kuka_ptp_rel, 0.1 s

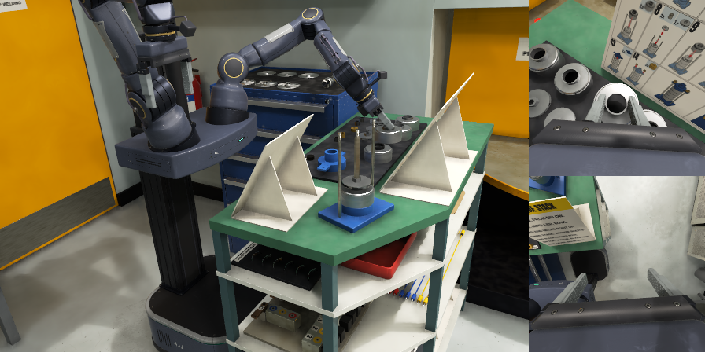R joints 11 -3 -5 90 -19 87 -16, 343 -401 1217, 0 0 -100, 0 -100 0, 110. L joints 40 54 49 98 -114 58 -87, 605 326 954, 54 32 -78, 51 -86 -1, 40. Torso joints 587. Base. Camera 1067 -1106 1453, -52 75 -42, 84 54 -7

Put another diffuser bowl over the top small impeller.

R: PTP_REL {A1 -0.01, A2 0.05, A3 0.01, A4 0.00, A5 0.00, A6 -0.03, A7 0.03}
L: PTP_REL {A1 -1.21, A2 -0.89, A3 1.52, A4 -0.32, A5 2.59, A6 0.22, A7 -3.59}
L: GRIP(0.5)
